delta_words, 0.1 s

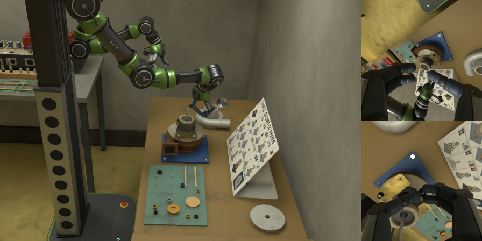R 145 1010 1666, 10 99 -3, 86 -10 -51, 3, tips 0 -11 129, 12 9 131, -12 9 131. L -66 862 1803, 12 81 -58, 61 40 69, 21, tips 0 19 129, 12 -18 131, -12 -19 130. Base. Camera 1184, 2 53 85, 100 -4 0

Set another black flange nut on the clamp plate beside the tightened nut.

R left 33 down 14 away 33 ccw 1 tipleft 2 close 3t500502499i500498499m500499499 L right 0 tipaway 0 open 1t500500500i500499500m500500500 B500500500
